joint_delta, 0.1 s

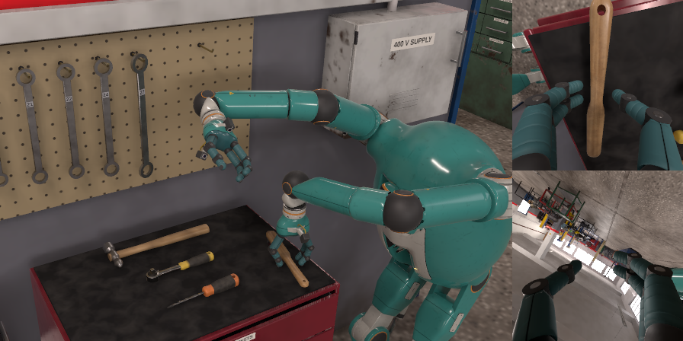R joints 143 11 135 54 127 101 -39, 679 -36 386, 24 93 -29, -83 4 -56, 45, tips 0 -32 145, 12 31 146, -12 30 146. L joints 117 28 -87 85 -80 79 67, 468 -66 41, 0 0 -100, 97 -23 0, 42, tips 0 30 145, 12 -29 147, -12 -29 147. Torso joints 428. Camera 1299 978 1007, -50 -73 -46, -84 54 4

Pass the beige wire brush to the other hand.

R500500500500500500500499t500500500i500500500m500500500 L499500499502499499501487t500490497i500508498m500508498
